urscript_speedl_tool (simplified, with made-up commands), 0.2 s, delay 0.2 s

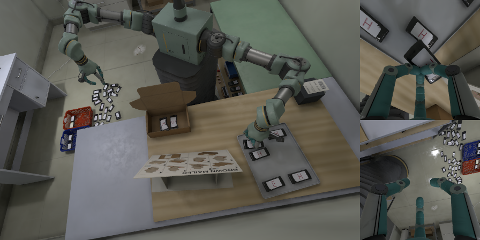R -567 726 623, 0 100 0, -82 0 57, 50, tips 0 -33 147, 28 16 147, -29 16 147. L 251 832 263, 0 100 -7, -9 -7 -99, 0, tips 0 10 135, 6 -3 136, -5 -2 136. Base. Camera 1785, -12 90 42, 99 13 0

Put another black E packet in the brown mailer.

right: speedl(in_tool([0.002, 0.000, 0.001, 0.00, 0.00, 0.00]), a=5)
right: rq_move(165)
right: set_thumb([0.000, 0.000, 0.000])
right: set_index([0.000, 0.000, 0.000])
right: set_middle([0.000, 0.000, 0.000])
left: speedl(in_tool([-0.361, 0.024, -0.028, -0.13, -0.12, 1.56]), a=5)
left: rq_move(255)
left: set_thumb([0.000, -0.007, -0.006])
left: set_index([-0.008, 0.004, -0.007])
left: set_middle([0.008, 0.007, -0.007])
set_base([0.000, 0.000, 0.00])
